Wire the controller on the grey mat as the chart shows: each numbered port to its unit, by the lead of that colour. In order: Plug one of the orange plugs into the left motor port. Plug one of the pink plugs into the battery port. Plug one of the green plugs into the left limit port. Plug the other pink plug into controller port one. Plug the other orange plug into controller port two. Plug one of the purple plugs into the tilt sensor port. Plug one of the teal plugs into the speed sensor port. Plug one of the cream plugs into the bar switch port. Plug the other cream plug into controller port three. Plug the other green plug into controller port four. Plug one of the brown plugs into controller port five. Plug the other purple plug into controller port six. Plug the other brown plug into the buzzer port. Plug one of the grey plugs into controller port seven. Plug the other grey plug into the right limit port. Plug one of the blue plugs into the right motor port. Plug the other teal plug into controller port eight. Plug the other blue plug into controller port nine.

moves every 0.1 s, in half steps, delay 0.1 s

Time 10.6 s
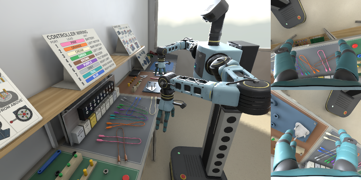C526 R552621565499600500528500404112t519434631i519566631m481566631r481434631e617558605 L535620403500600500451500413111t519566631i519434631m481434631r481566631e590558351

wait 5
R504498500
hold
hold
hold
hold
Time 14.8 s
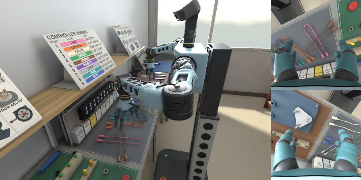C526 R528621565500600500513500401112t519434631i519566631m481566631r481434631e600557593 L484621408501600500438500422111t519566631i519434631m481434631r481566631e531558347

hold
R502500502
hold
hold
hold
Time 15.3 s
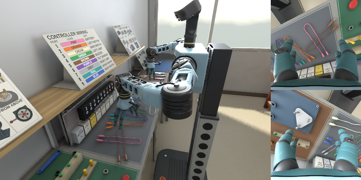C526 R529620566500600500512500401112t519434631i519566631m481566631r481434631e600558593 L484620409500600500437500422111t519566631i519434631m481434631r481566631e530558348

hold
hold
hold
hold
hold
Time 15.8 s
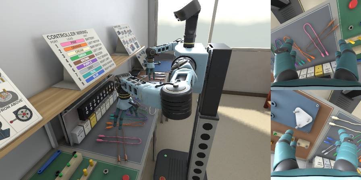C526 R529620565500600500513500401112t519434631i519566631m481566631r481434631e600558593 L484620408500600500437500422111t519566631i519434631m481434631r481566631e530558348

E492511
E475535
E454564
E440583
E442582
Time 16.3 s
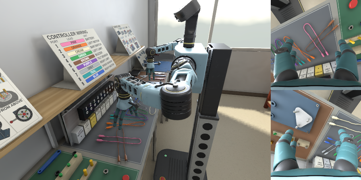C526 R529620565500600500513500401112t519434631i519566631m481566631r481434631e600558593 L484620408500600500437500422111t519566631i519434631m481434631r481566631e530558348

E458558
hold
hold
hold
hold
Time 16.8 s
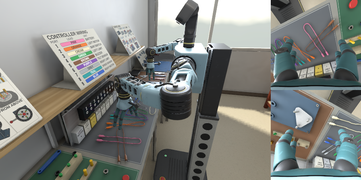C526 R528620565500600500513500401112t519434631i519566631m481566631r481434631e600558593 L484620408500600500437500422111t519566631i519434631m481434631r481566631e530558348

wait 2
L496508509500496500500t500496500i500505500m500505500r500495500
L489516522500490500500t500488500i500512500m500512500r500488500
L478534541500478500500t500488500i500512500m500512500r500488500
L467548559500462500500t500489500i500511500m500511500r500489500
L454566581500442500500t500489500i500511500m500511500r500489500
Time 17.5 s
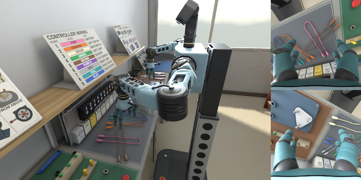C526 R529620565500600500513500401112t519434631i519566631m481566631r481434631e600558593 L482622411500600500441500419096t519556631i519443631m481443631r481557632e526561349

L446576596501426502500t500489495i500511497m500511497r500489497
L439582609501414502500t500489491i500511493m500511493r500489493
L438586611501410502500t500483483i500514486m500514486r500487486
L439582609501414502500t500486484i500516483m500516483r500484483
L441578600499424504500t500489488i500513486m500513486r500487486
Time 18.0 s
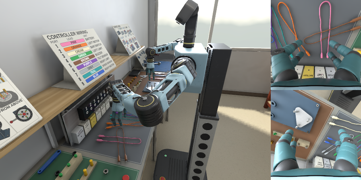C526 R528620565500600500513500401112t519434631i519566631m481566631r481434631e600558593 L471637430501600500486500401060t519537622i519460625m481460625r481540625e509577364

L441566579499442504500t500492493i500509490m500509490r500491490
L445556555501460504500t500496497i500508494m500508494r500492494
L459546530t500497499r500494497
L475540513501490504500t500497499i500502498m500502498r500498498
L488526503t500499500i500501499m500501499r500499499
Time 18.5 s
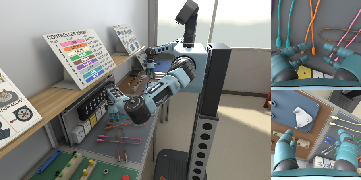C526 R528621566500600500513500401112t519434631i519566631m481566631r481434631e600558593 L460651445501600500525499403031t519524609i519477610m481477610r481524610e500588381

Lt500498499i500504498m500504498r500496498
Lt500499500i500501500m500501500r500499500
Lt500498499i500503499m500503499r500497499
Lt500500501i500500501m500500501r500500501
hold
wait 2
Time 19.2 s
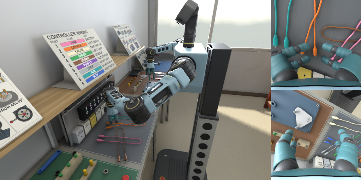C526 R529621566500600500513500401112t519434631i519566631m481566631r481434631e600558593 L458654445500600500526500403026t519521610i519479609m481479609r481521609e500589382

hold
L501500498
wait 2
L502514499501498502500t500498499i500502499m500502499r500498499
L501528502499496504500t500494497i500508496m500508496r500492496
L503548503500496506500t500498499i500503499m500503499r500497499e501512510
L501556504498496509500t500494497i500508496m500508496r500491496
L502556501498498509500t500499500i500501500m500501500r500499500
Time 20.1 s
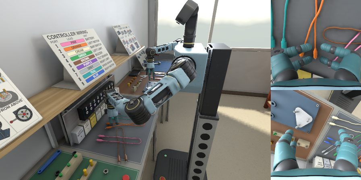C526 R529621566500600500513500401112t519434631i519566631m481566631r481434631e600558593 L458659446498600499528500404018t519518608i519484607m481484607r481516607e500590383

L502544499t500496498i500506497m500506497r500494497
L504528499499500504500t500500501i500500501m500500501r500500501
Lt500501502i500497503m500497503r500503503
L502504499
hold
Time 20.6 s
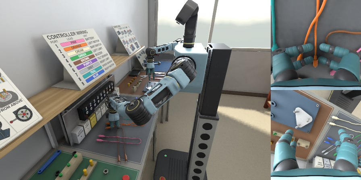C526 R529620566500600500513500401112t519434631i519566631m481566631r481434631e600558593 L458666446494600498529500404014t519516608i519486607m481486608r481514608e501593384

Li500499501m500499501
hold
hold
Lt500495500i500505500m500505500r500495500
hold
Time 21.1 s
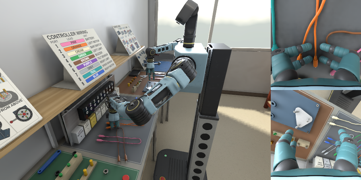C526 R529621566500600500513500401112t519434631i519566631m481566631r481434631e600558593 L458666446494600498528500404016t519516609i519484609m481484609r481516609e501593384

Lt500495500i500505500m500505500r500495500
Lt500495500i500505500m500505500r500495500
Lt500495500i500505500m500505500r500495500
Lt500495500i500505500m500505500r500495500
Lt500495500i500505500m500499500r500500499
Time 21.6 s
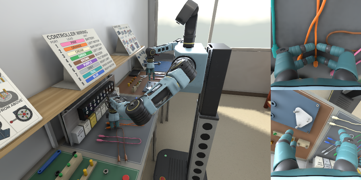C526 R529621566500600500513500401112t519434631i519566631m481566631r481434631e600558593 L458666446494600498528500404001t519508609i519491609m481491609r481509610e501593384

Lt500495499i500505499r500501499
Lt500496497i500505496m500506496r500494496
hold
hold
Li500506496
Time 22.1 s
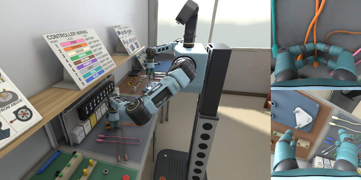C526 R529621566500600500513500401112t519434631i519566631m481566631r481434631e600558593 L458666446494600498528500404000t519507610i519491610m481492608r481508608e501593384

Lt500496497i500507496m500505497r500494497
L501494498t500496496i500507495m500506496
L501480498t500495496i500508495m500507496r500493496
L501458498i500508494r500493495
L503428497t500494496i500509494m500508495r500492495
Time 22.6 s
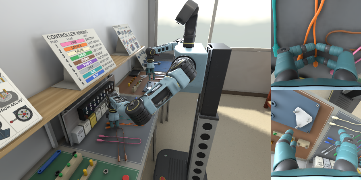C526 R528621566500600500513500401112t519434631i519566631m481566631r481434631e600558593 L458665446494600498528500404000t519507610i519492610m481492609r481507609e501593384

L510400493499504498500t500494495i500509493m500509494r500492494
L522376481499508498500i500510493m500509493r500491493
L532362472499512498500t500493495m500510493r500490493
L540354464499514498500i500511492m500510492r500490492
L545352460499516496500t500493495m500511492r500489492
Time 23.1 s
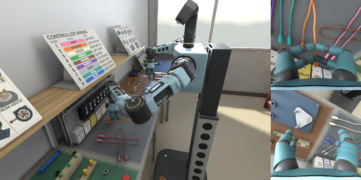C526 R528621566500600500513500401112t519434631i519566631m481566631r481434631e600558593 L461643443494600499524500403000t519506609i519493609m481493609r481507609e501586378

L548352457499518496500i500511491m500511491r500489491
L546358456499518496500m500512491r500488491e513438457
L541370453498518501500t500493494i500512490m500513490r500488490
L532394445499518502500t500492494r500487490
L520426432501518504500t500492493i500513489m500513489r500486489
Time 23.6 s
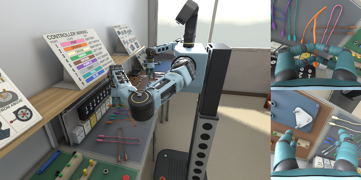C526 R528621566500600500513500401112t519434631i519566631m481566631r481434631e600558593 L470615435494600499513500401000t519505609i519493609m481493609r481507609e504574368

L504460412501520502500m500514488r500486488
L488494389499520498500i500514488
L476520372499522496500t500491493m500515487r500485487
L469536359498520492500t500491492i500515487m500516486r500484486
L467544360496520493500
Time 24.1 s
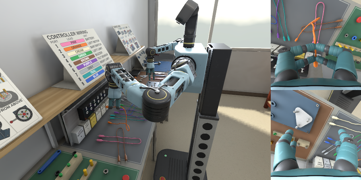C526 R529620566500600500513500401112t519434631i519566631m481566631r481434631e600558593 L469611416493600501499501400000t519505608i519494609m481493609r481507609e516566355

L468550372496520493500
L469560397496520495500
L467574434499518496500
L466592474499518496500
L463614510499516498500
